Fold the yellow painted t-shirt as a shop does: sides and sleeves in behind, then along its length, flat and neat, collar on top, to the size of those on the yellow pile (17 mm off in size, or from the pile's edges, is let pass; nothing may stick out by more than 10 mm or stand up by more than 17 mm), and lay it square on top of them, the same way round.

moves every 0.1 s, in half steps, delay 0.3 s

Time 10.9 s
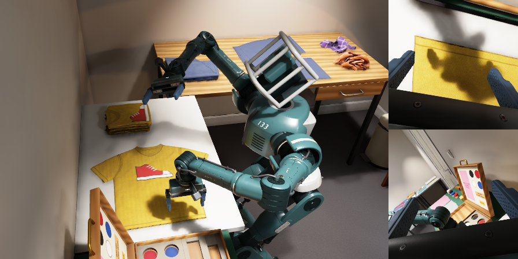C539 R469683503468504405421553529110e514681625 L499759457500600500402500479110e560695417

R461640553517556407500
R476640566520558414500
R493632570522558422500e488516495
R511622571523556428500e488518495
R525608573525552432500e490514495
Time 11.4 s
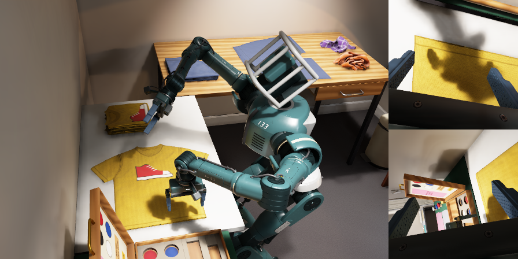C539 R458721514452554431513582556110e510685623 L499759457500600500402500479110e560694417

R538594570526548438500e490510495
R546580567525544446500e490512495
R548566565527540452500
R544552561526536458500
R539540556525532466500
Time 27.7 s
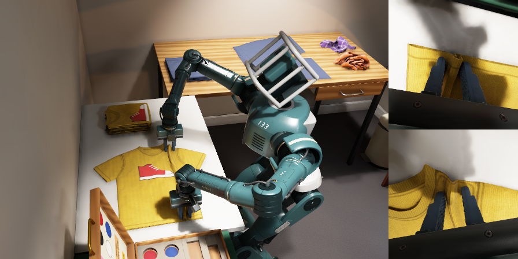C539 R480778552500600500598500520025e502700620 L498776459499600500402499479024e556701417

hold
R498508500 L502506498
hold
L502508500
R500506502
hold
hold
hold
R500508502
hold
hold
hold
hold
hold
R500506502
hold
hold
hold
R500508502
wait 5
R500506502
hold
hold
R500508500
hold
hold
hold
R500506502
hold
hold
hold
R500508502
hold
hold
hold
hold
R500506502500500500494 L500506500500500498496
hold
R498508500 L502508500500500498496
hold
R498506500502500500494 L502508498500500500493
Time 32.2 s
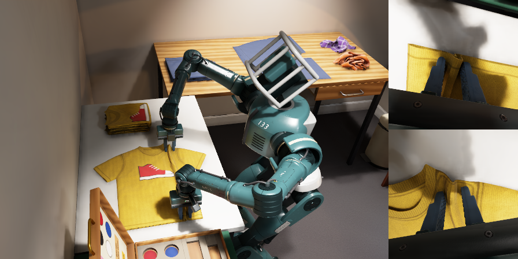C539 R480778553500600500598500520019e502700621 L498776459499600500402499479021e556701417

hold
hold
R500508502 L500508500500500498500
R500508502500500500495 L500508498500500498495
hold
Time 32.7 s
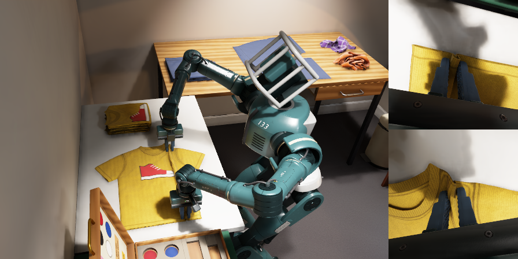C539 R480778552500600500598500520014e502700620 L498776459499600500402499480014e557701417

R500506500500500500497
hold
R500508502
hold
L500506498
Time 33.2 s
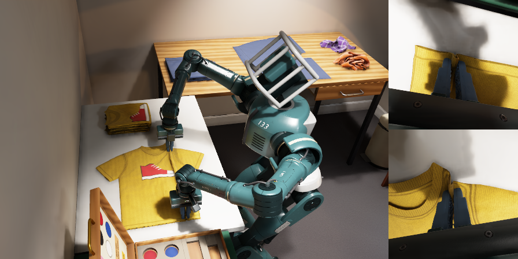C539 R480778553499600500598501520004e502700621 L498776459499600500402499480009e556701417

R500508500500500498490
L500508498
hold
hold
hold
hold
R500506502
hold
R500508500
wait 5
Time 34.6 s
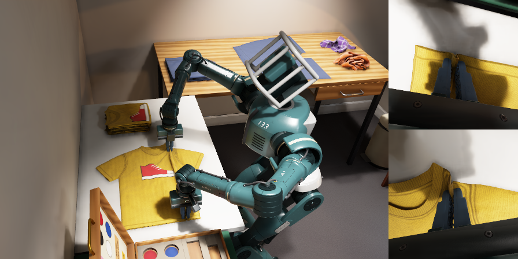C539 R480778553500600500598500520004e502700621 L498776459499600500402499480009e556701417

hold
hold
hold
hold
hold
hold
hold
hold
hold
hold
R500506502
hold
R500508500
L500506498
hold
L500508498
hold
hold
hold
hold
hold
hold
R500506502
hold
R500508500
hold
L500506498
hold
L500508500
hold
hold
hold
hold
hold
R500506502
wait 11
L500506498
hold
hold
L500504500
hold
L500504498500500500495
hold
hold
hold
hold
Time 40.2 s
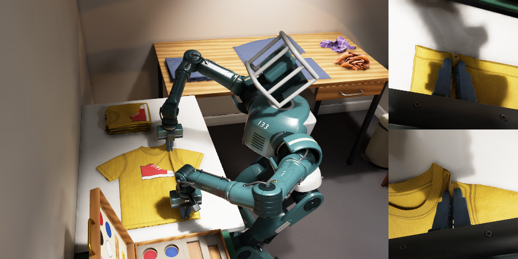C539 R480778553500600500598500520004e502700621 L499776459499600500402499480004e557701417

hold
R498498502502500500500 L496498500498500498500
R494490501 L494490497
R492482499 L492480497
R490476499 L492474497
R488472499 L488472497
R486470497 L484472496
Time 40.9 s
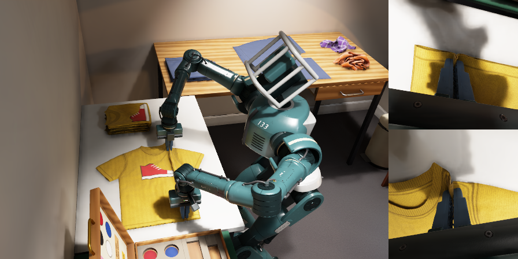C539 R479776553500600500598500520004e502699621 L498774459500600500402500480004e556700417

R482468496 L482470496
R480468496 L480468494
R478468498 L478468494
R476466498 L476466494
R474464496 L474464494
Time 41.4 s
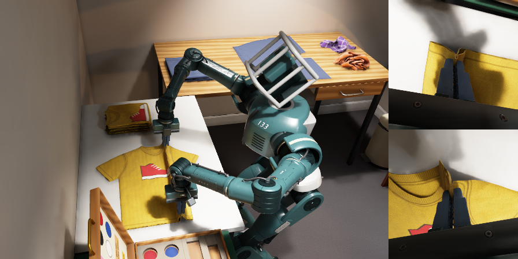C539 R475768552500600500598500521004e503697620 L494766458500600499402500480004e555698419

R472464495e500484484 L473464493500498500500e488484517
R472464495502500500500e500482482 L472464495e486482519
R472464495e500486482 L472464495
R472464495e498492484 L473464493
R472464495e498490482 L471464493
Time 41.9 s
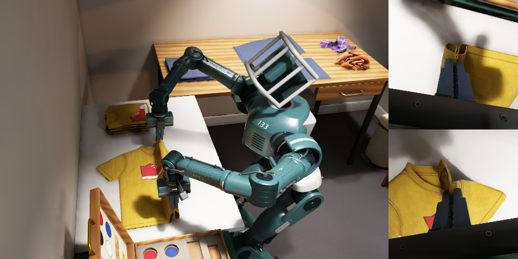C539 R468759551500600501598500521004e503693616 L487756456500600500402500479004e552695422

R473464493 L470464495
R473466493 L473466493
R472466495 L473466493
R474466496 L472466495
R474468496 L474470496
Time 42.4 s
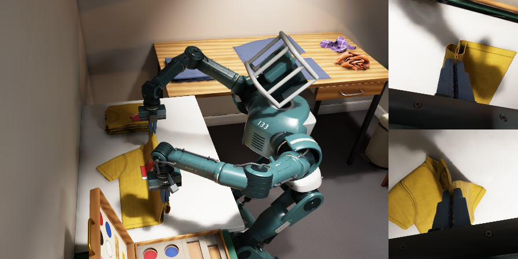C539 R461749549500600501598500521004e502691611 L479747454500600500402500479004e548692427

R474470496 L474472496
R476474496 L476474494
R476476496 L478474496
R480478496 L480476496
R482480496 L480480496
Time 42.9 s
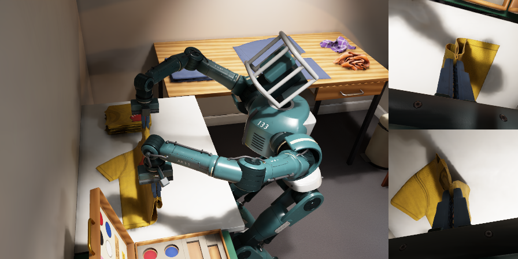C539 R454741548500600501598500521004e501690606 L472738453500600500402500479004e543691433

R484484496 L484484496
R486486497 L488486497
L492492497
hold
R500500502 L500500500
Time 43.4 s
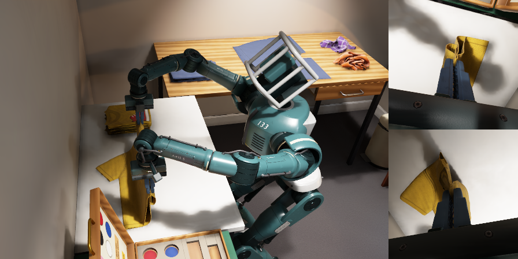C539 R449736546500600501598500521004e500689601 L468733452500600500402500479004e540691438

hold
hold
hold
hold
hold
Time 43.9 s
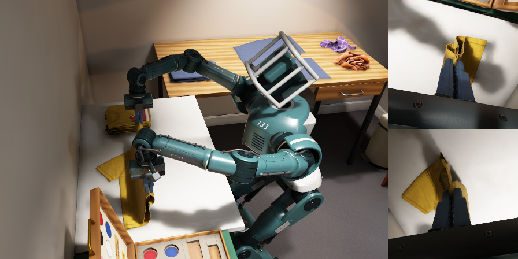C539 R449735547500600501598500521004e500689600 L467733452500600500402500479004e539691439

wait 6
R504500500 L504502500e506492499
R506502501498500502500 L508506501500500502500
R508506501498500504500e506492517 L510508501499500506500
R510510501497500506500 L510512501499500506500
R512514501499500506500 L510514501499500506500
R512516503499500506500 L512516501499500506500
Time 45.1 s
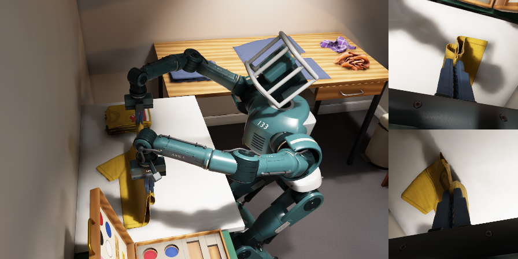C539 R450736547498600500598502521004e501688602 L469734452498600499402498479004e542689437

R512516503499500506500 L514516503499500506500
R514516503497500506500 L514516503497500506500
R514518503497500508500 L514518501497500508500
R516520504497500508500 L516520504499502510500
R518518502499500510500 L518520504499502510500
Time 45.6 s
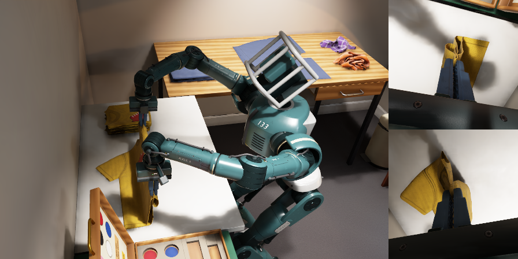C539 R453740547493600499598507521004e502688608 L472738453493600499402493479004e546689431

R518520504499500510500 L518520504497500510500
R520520504497500510500 L520522504497500510500
R520522504497500510500 L520522504499500510500
R520522504497500512500e512498523 L520522502499500510500
R520524504497500512500 L520522504497500512500e526500480
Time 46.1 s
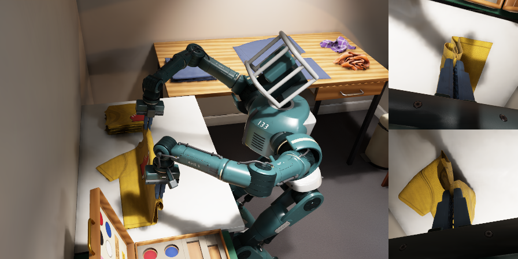C539 R457745548485599497597515521004e504689615 L476743454484599496403484480004e553691424

R522522504497500512500 L522524504497500512500e526502480
R522522504497500512500 L522524504497500512500e526504480
R522524504497500512500 L522526502499500512500e524506482
R522524506499500512500 L522524504499500512500e524506482
R522524506499500512500 L522522504497500512500
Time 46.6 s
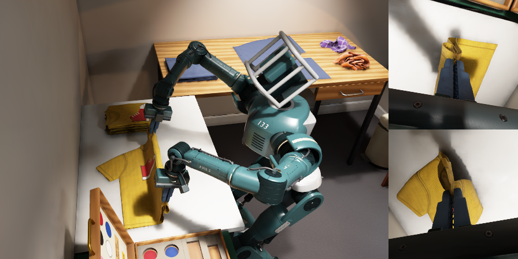C539 R463752549473596494594528520004e507689622 L482750455473596494406473480004e559692419

R522524504497500512500 L522524504497500512500
R524526504497500512500 L524524504497500512500
R524524504497500512500 L524524504497500512500
R522524504499500510500 L522522504497500512500
R522524504499500510500 L522522504499500510500
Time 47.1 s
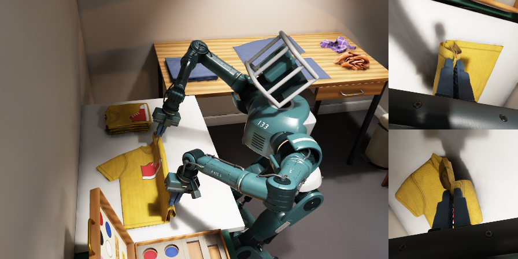C539 R469758551463593492591537519004e509691626 L487756456464593492409463481004e565694414

R524522506497500508500 L524522504499500508500
R524520506497500508500 L524522504497500508500
R524522504499500508500 L524522504497500508500
R522522504499500508500 L522522504499500508500
R522520504499500506500 L522520504499500506500
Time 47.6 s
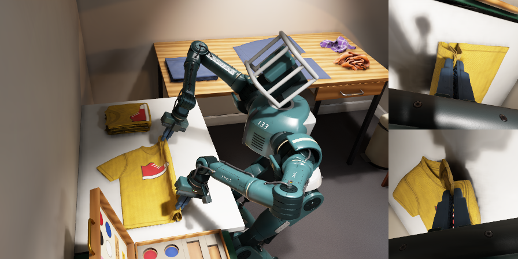C539 R475764552455589490587546518004e509693629 L494762458455589491413454482004e570697411

R522518506499500506500 L522518506499500506500
R522518506499500506500e498506500 L522516504497500506500
R522516504e498502498 L522516504497500506500
R520514504500500504500e498504498 L522514504
R520512504498500504500e498506500 L520512504500500502500
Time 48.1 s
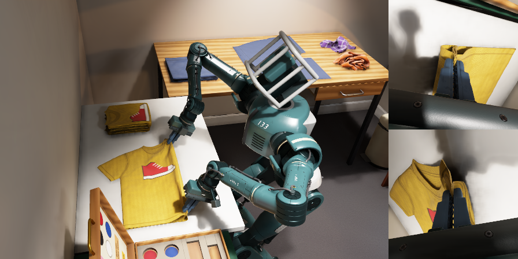C539 R481769553449586489584552518004e508695629 L499767459449586490416448482004e573701409

R520512504 L518512504500500502500
R518510504500500502500 L518510504500500504500
R516510504 L518510504e511520491
R516508504500500502500 L516508504e509518493
R514506503 L514506503e507514495
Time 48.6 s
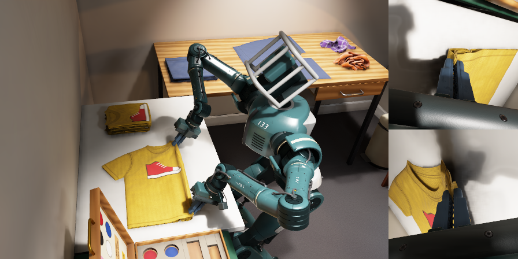C539 R486773554447584488582554517004e508697629 L505771460447584489418446483004e575703407

R512506503 L510504501e507510495
L506502501e504502496
hold
hold
hold
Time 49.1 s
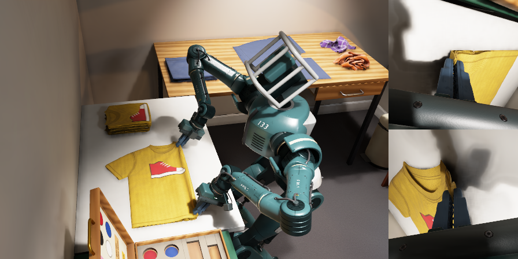C539 R490775555446583488582555517004e507698629 L508772461446583489418445483004e577707406

R500500500500500502510 L500500500500502502511
R500500500500500502518 L500500500498502502519
R504498500500500498500 L502498498500500498500
R506494503503500494514 L506494501501500494512
R508492503503500490500 L508492501503500490500
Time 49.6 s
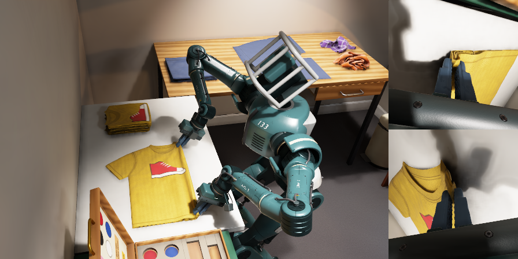C539 R490775555445583488581556517019e507698629 L509773461445583489419444484020e577707406

R508492501503500486506 L508492503503500486506
R508492501504500484500 L508492501504498484500
R508490503504500482504 L508488501504500482504
R506484503504500482500 L506484501504500482500
R504480500504500482504 L506482503504500480504
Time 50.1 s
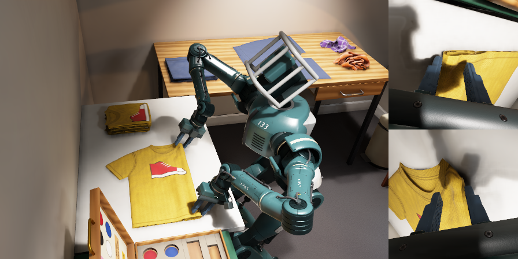C539 R492773556455589491587545519038e509695630 L511770461455589491413454482038e577705406

R502478500504500480500 L502478500504500478500
R498474500504500478504 L498474500504500478504
R490472499506500476500 L490472499504500478500
R482470496506500478504e501484488 L482472496504500476504e474474518
R473474493504500478500e496488484 L473474493504498476500
